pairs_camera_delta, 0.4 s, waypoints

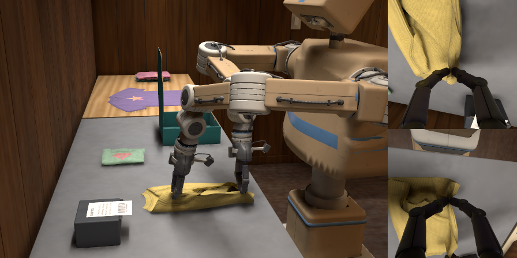R 144 183 1282, 2 99 12, 17 12 -98, 0, tips 0 -14 144, 0 1 143. L -55 187 1244, -20 87 46, 13 49 -86, 1, tips 0 5 146, 0 -12 147. Base. Camera 628, 0 -95 -32

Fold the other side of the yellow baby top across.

R: position x=-2 y=+2 z=+9 rotation rx=-7.8 ry=+0.3 rz=-0.9 thumb thumb_x=+0 thumb_y=+22 thumb_z=-11 index index_x=+0 index_y=-30 index_z=-21 | L: position x=-3 y=-5 z=+16 rotation rx=+2.2 ry=+0.0 rz=+1.4 grip=-1 thumb thumb_x=+0 thumb_y=-15 thumb_z=-7 index index_x=+0 index_y=+24 index_z=-11 | base forward=+0 left=+1 turn_left=+0.0
